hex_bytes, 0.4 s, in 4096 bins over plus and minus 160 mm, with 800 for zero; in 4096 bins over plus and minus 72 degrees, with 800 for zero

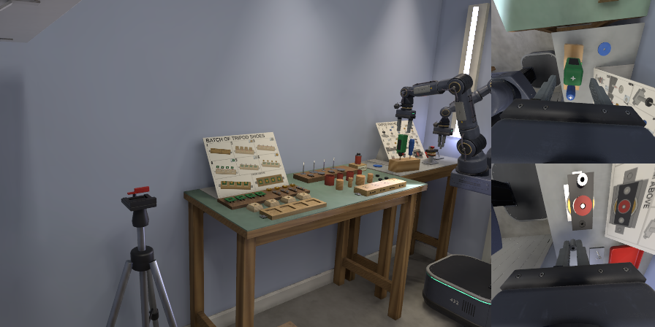R 1330 426 2450, 0 100 0, -56 0 83, 12. L 959 295 2206, -1 100 0, -40 0 92, 66. Base. Camera 548, 0 23 97, 100 -2 0

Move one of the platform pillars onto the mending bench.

535665B1D801805816FEE7FC7FC7FD80080080066C800800800
